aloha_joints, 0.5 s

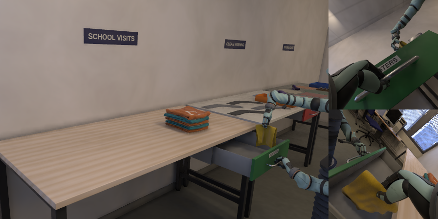R joints 90 47 -57 80 129 -86 -19, 591 -60 840, 0 -4 -100, -5 100 -4, 0, tips 13 34 103, 17 47 105, 4 47 104. L joints -16 -2 -14 114 -30 25 17, 427 115 696, 87 -30 -40, -41 1 -91, 0, tips 14 -36 103, 18 -42 105, 4 -33 100. Torso joints 115. Base. Camera -149 1637 1336, 68 -69 -24, -70 -71 5
[-0.271, -0.026, -0.251, 1.998, -0.523, 0.443, 0.300, 0.00, 0.014, -0.036, 0.103, 0.018, -0.042, 0.105, 0.004, -0.033, 0.100, 1.576, 0.813, -0.999, 1.401, 2.259, -1.498, -0.328, 0.00, 0.013, 0.034, 0.103, 0.017, 0.047, 0.105, 0.004, 0.047, 0.104, 0.115, 0.000, 0.000, 0.000]

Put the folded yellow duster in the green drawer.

[-0.273, -0.016, -0.250, 2.006, -0.520, 0.439, 0.307, 0.00, 0.015, -0.065, 0.085, 0.014, -0.016, 0.090, 0.004, -0.031, 0.098, 1.557, 0.807, -1.000, 1.404, 2.232, -1.480, -0.339, 0.00, 0.014, 0.046, 0.098, 0.017, 0.038, 0.101, 0.003, 0.043, 0.103, 0.115, 0.000, 0.000, 0.000]
